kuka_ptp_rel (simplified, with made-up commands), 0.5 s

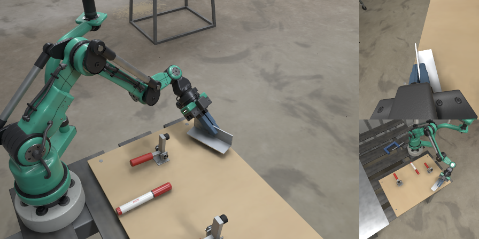R joints -58 52 140 -50 85 86, 329 270 41, 70 -33 -64, -43 -90 0, 3. Camera 386 -367 647, -17 72 -67, 97 23 0

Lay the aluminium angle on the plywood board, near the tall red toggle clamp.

PTP_REL {A1 1.22, A2 -4.74, A3 -2.32, A4 0.08, A5 -0.94, A6 -0.78}
GRIP(0.0)
